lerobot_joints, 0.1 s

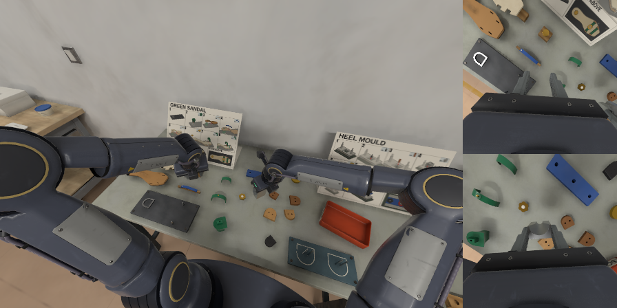R joints 6 52 52 102 113 -59 31, 455 25 115, 18 17 -97, 70 -71 0, 45. L joints 12 4 13 122 133 -46 64, 399 293 178, 28 19 -94, 56 -83 0, 42. Torso joints 514. Base. Camera 50 25 710, 67 21 -71, 30 -95 0
{"right_j1.pos": 5.6, "right_j2.pos": 52.3, "right_j3.pos": 51.8, "right_j4.pos": 102.0, "right_j5.pos": 113.4, "right_j6.pos": -59.3, "right_j7.pos": 31.3, "right_grip.pos": 41, "left_j1.pos": 11.9, "left_j2.pos": 4.2, "left_j3.pos": 13.5, "left_j4.pos": 122.5, "left_j5.pos": 133.0, "left_j6.pos": -45.9, "left_j7.pos": 63.9, "left_grip.pos": 38, "t1.pos": 513.6, "forward.pos": 0.0, "left.pos": 0.0, "turn_left.pos": 0.0}

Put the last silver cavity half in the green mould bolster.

{"right_j1.pos": 15.4, "right_j2.pos": 47.2, "right_j3.pos": 58.1, "right_j4.pos": 109.5, "right_j5.pos": 116.3, "right_j6.pos": -59.0, "right_j7.pos": 19.9, "right_grip.pos": 32, "left_j1.pos": 11.9, "left_j2.pos": 4.2, "left_j3.pos": 13.4, "left_j4.pos": 122.6, "left_j5.pos": 132.8, "left_j6.pos": -45.9, "left_j7.pos": 64.1, "left_grip.pos": 38, "t1.pos": 514.3, "forward.pos": 0.0, "left.pos": 0.0, "turn_left.pos": 0.0}
